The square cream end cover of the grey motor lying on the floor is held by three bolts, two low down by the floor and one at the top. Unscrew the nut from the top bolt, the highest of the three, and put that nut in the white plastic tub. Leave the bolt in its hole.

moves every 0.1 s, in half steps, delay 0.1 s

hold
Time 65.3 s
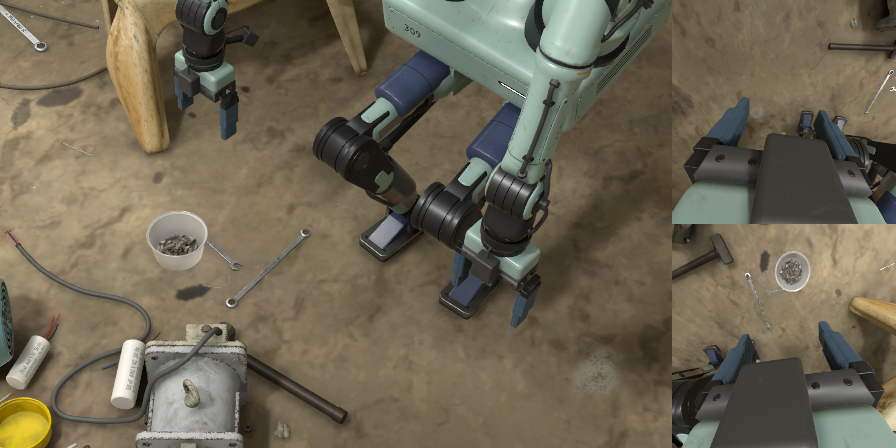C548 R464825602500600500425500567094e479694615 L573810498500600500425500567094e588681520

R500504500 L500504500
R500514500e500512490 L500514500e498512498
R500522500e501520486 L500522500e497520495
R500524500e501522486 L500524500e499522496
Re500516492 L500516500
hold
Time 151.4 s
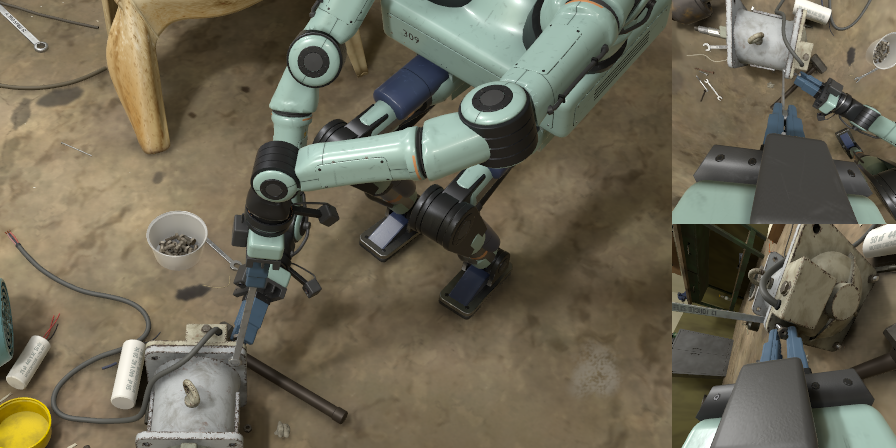C548 R482875524472527408447576538013e509793611 L489822513487599499497501600007e567740515

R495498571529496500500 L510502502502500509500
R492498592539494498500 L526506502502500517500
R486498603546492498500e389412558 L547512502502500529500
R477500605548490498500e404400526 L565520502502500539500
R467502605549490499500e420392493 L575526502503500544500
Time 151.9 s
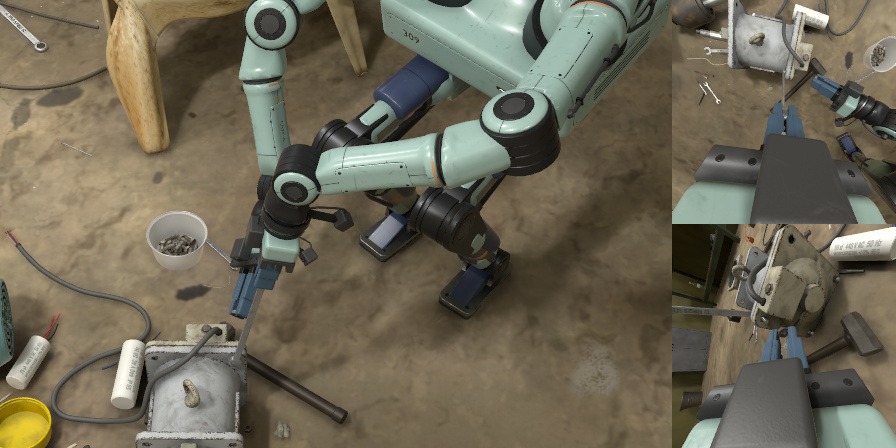C548 R480875539476548416446565553014e488779621 L494823513474597498497501600007e579738508

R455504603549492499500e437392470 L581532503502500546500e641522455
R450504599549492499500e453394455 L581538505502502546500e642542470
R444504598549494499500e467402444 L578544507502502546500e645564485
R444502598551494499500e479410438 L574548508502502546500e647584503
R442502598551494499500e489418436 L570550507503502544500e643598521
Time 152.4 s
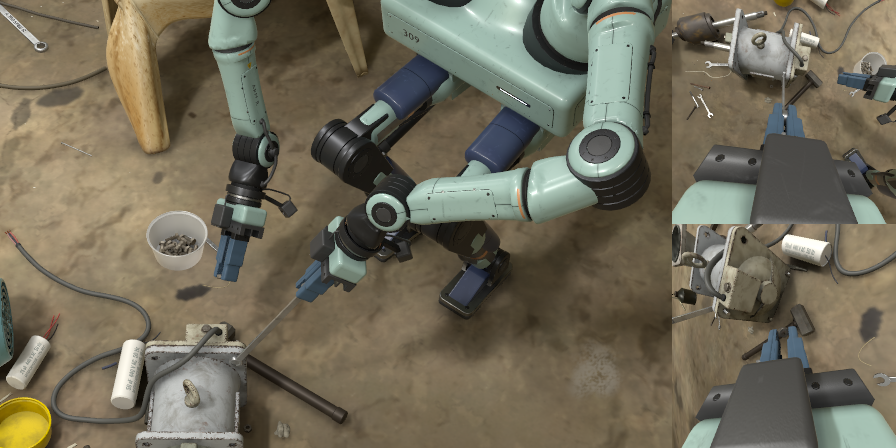C548 R471876560481574435443545568015e478759614 L510830513444583498497500600007e608747502

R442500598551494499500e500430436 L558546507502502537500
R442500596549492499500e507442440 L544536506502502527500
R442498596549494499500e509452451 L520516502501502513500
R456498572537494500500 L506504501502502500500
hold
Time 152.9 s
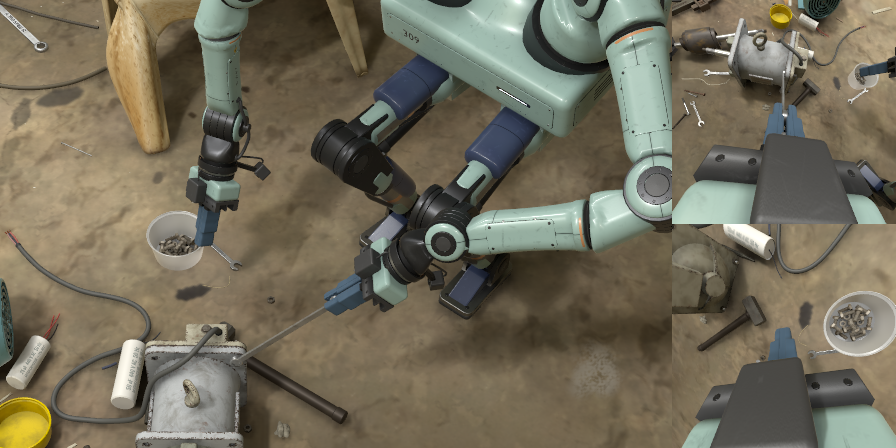C548 R461876579484591462439522577000e478748604 L517836514430572498497500600007e625760507

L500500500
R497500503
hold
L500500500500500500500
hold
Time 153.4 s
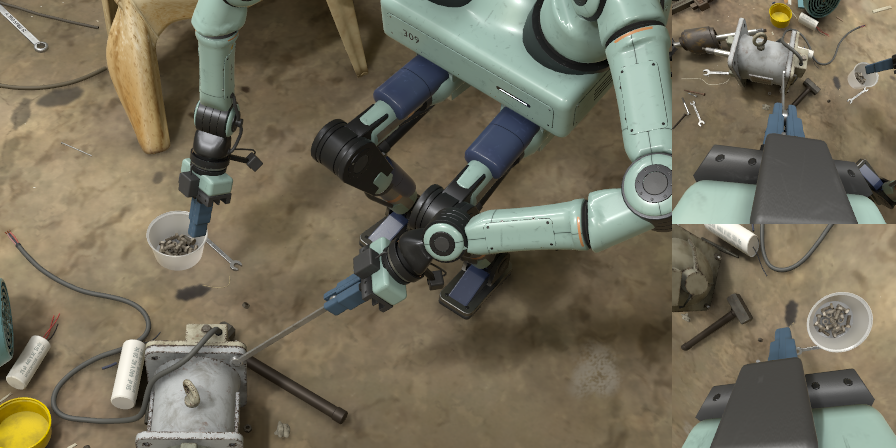C548 R459876581484593465439518577000e478747603 L517836514431572498497500600007e624760507

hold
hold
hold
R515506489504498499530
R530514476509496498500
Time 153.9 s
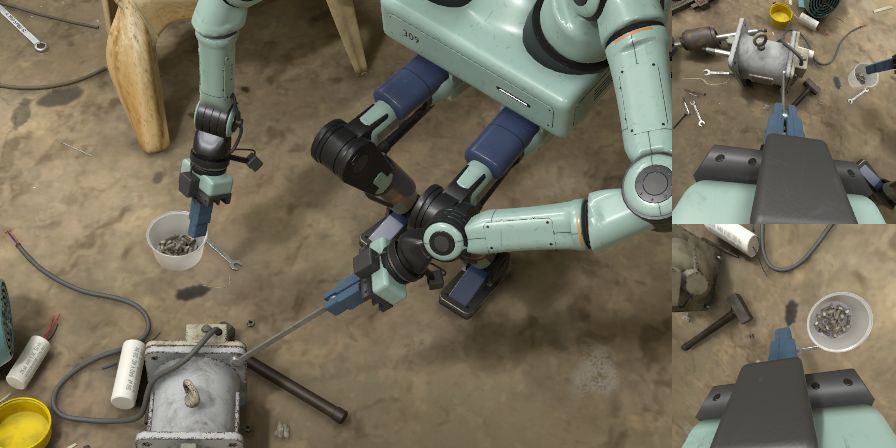C548 R460876580485593466438518577025e479747603 L517836514431572498497500600007e624760507

R551522456515494497500e549514425
R566530443519492496500e573520401
R578534433523492497500e586524396
R581538432525492497500e590528407
R581540430525492497500
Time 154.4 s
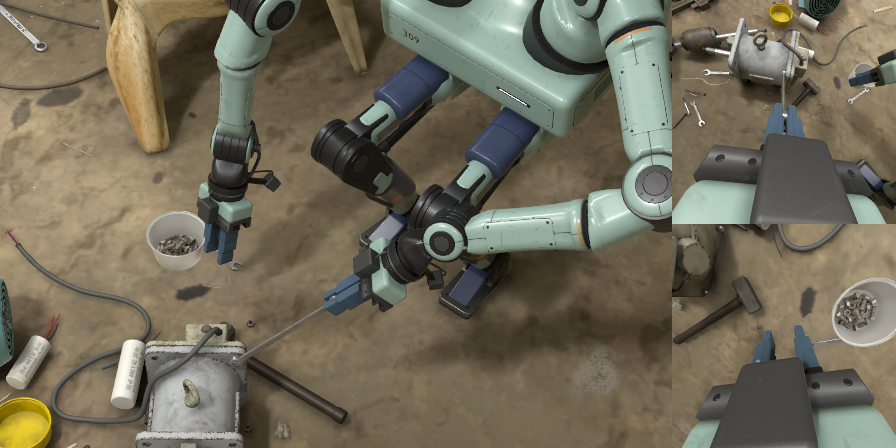C548 R472882570488597477435510576030e491751586 L517836514431572498497500600007e624760507

R578548433523490497500
R565564438519492498500
R548578451513494499500
R528578465
R511564480
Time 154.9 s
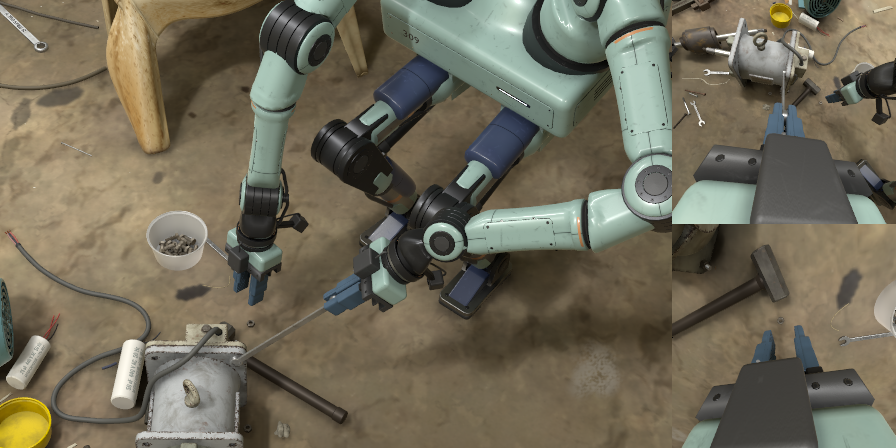C548 R484895558491599489431502573030e502765583 L517836513431572498497500600007e624760507

R502542490502500500500
hold
hold
hold
hold
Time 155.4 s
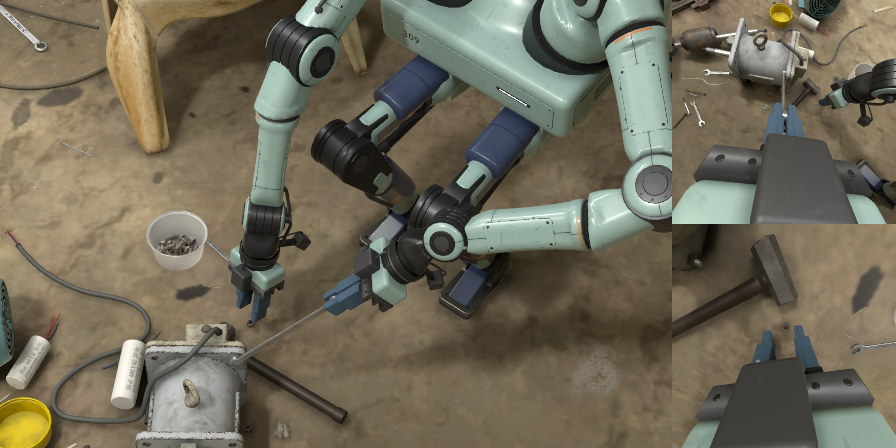C548 R485900557491599490431501573030e503772587 L517836513431572498497500600007e624760507

hold
R498514498500486500494
R499526494500470500500
R497538493500460502500
R496540491499458504500
R495538493499468504500
R496534499500482502500
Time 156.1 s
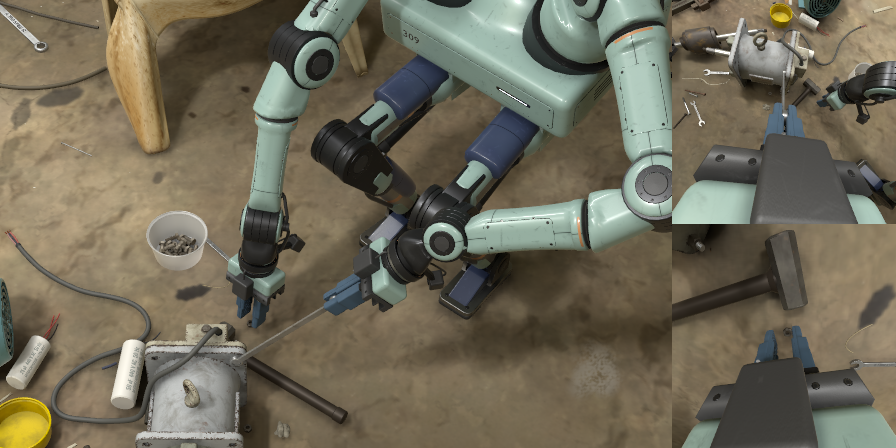C548 R485905556492599488418501557024e507783596 L517836513431572498497500600007e624760507

R500524502e557558529
R499516506e544540522
R499508506e526522512
R496504507e513510507
Re506504501
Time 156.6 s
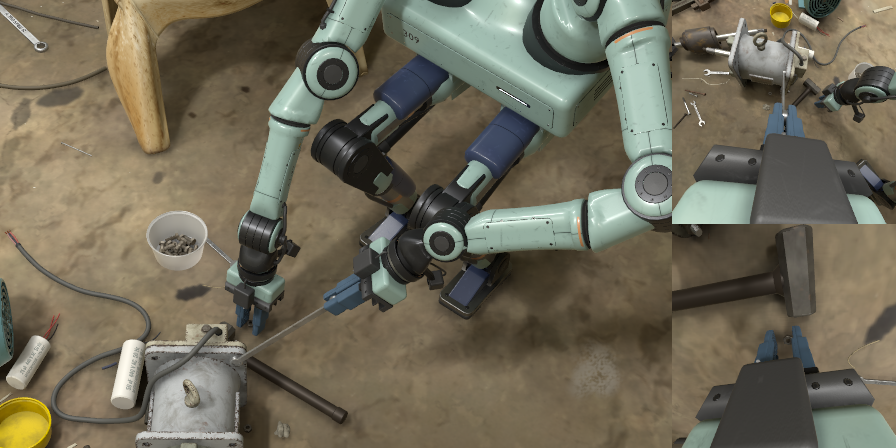C548 R484909556493599487415500553024e514791600 L517836513431572498497500600007e624760507

R500500500500500500483
hold
hold
hold
hold
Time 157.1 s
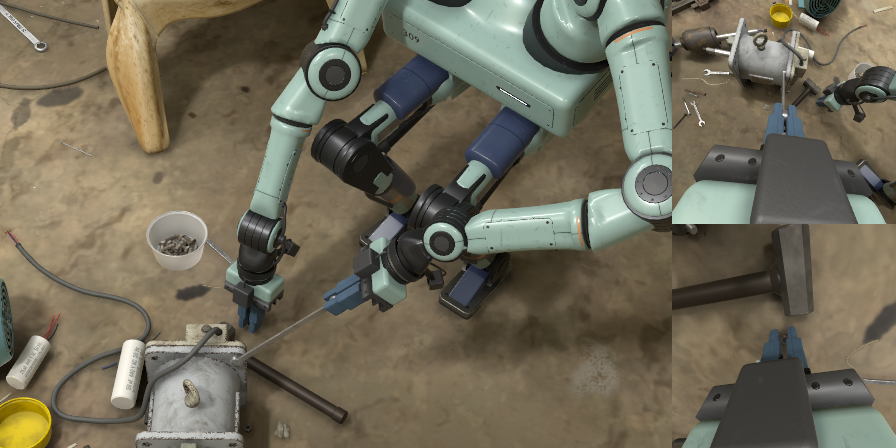C548 R484909556492599487415500553012e515791600 L517836513431572498497500600007e624760507

hold
R500500500500500500504
R500500500500500500510
R500500500500500500506
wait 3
R500502498498502502500e496498501
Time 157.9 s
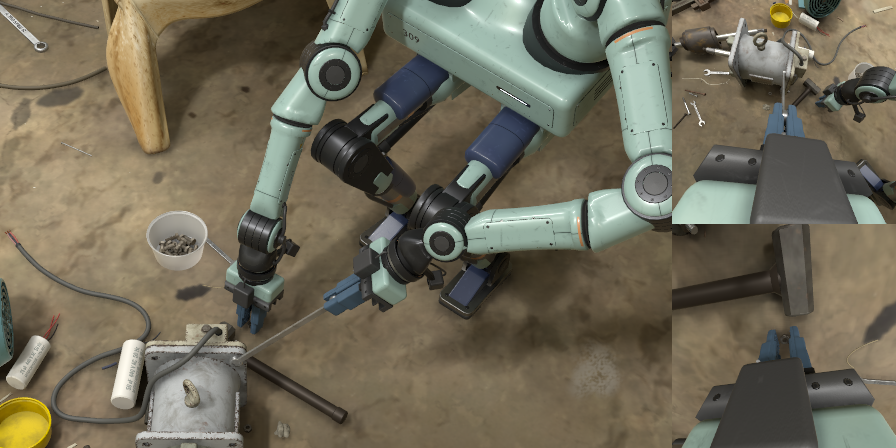C548 R484909556492599487415500553018e515791600 L517836513431572498497500600007e624760507

R499502496495504503500e491498502
R499502496495506503500
R498502498495506503500
R500500498495504503500
hold
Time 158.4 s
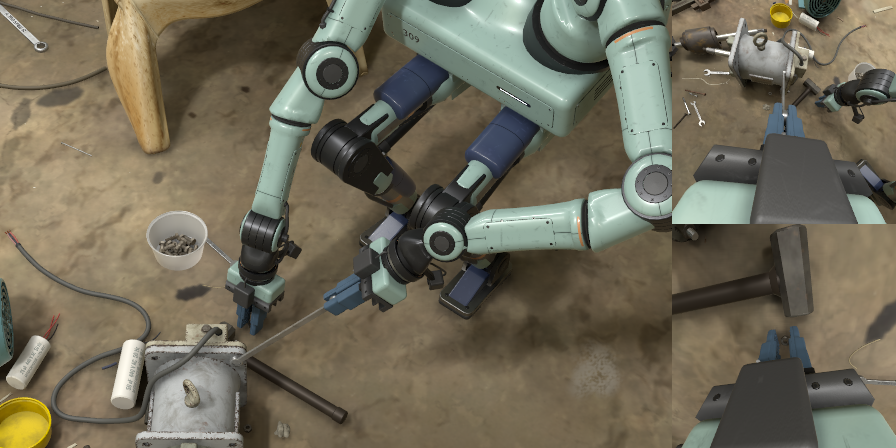C548 R484910556490598485417500555018e513790600 L517836513431572498497500600007e624760507

R500500498498500502489
hold
hold
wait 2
R500502500500500500504
hold
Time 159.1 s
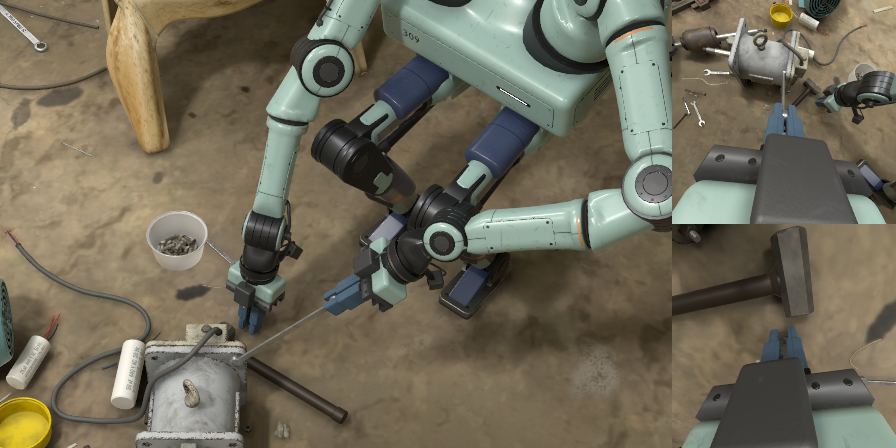C548 R484910555489598484417500555012e512790600 L517836513431572498497500600007e624760507

hold
hold
hold
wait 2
R500494498
R500484498
